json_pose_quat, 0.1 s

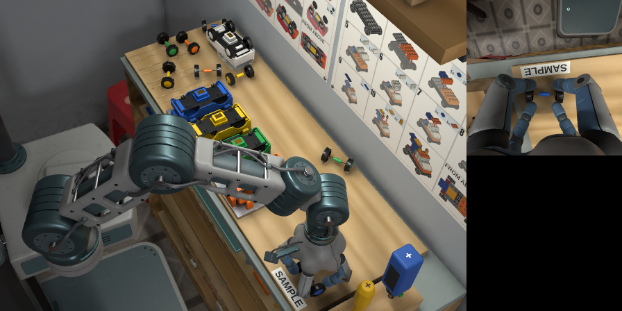R 434 -359 51, 0 0 -100, 73 69 0, 49, tips 0 -34 157, 34 0 157, 0 35 157, -35 0 157. Base. Camera 51 -813 1135, 26 57 -78, 91 -42 0
{"arm": {"position": [0.434, -0.359, 0.051], "rotation": [0.000, 0.397, 0.918, 0.002], "gripper": 0.049, "thumb": [0.000, -0.034, 0.157], "index": [0.034, 0.000, 0.157], "middle": [0.000, 0.035, 0.157], "ring": [-0.035, 0.000, 0.157]}, "base": [0.000, 0.000, 0.000]}

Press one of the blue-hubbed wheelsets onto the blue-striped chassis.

{"arm": {"position": [0.434, -0.359, 0.050], "gripper": 0.035, "thumb": [0.000, -0.030, 0.156], "index": [0.030, 0.000, 0.156], "middle": [0.000, 0.029, 0.156], "ring": [-0.029, 0.000, 0.156]}}
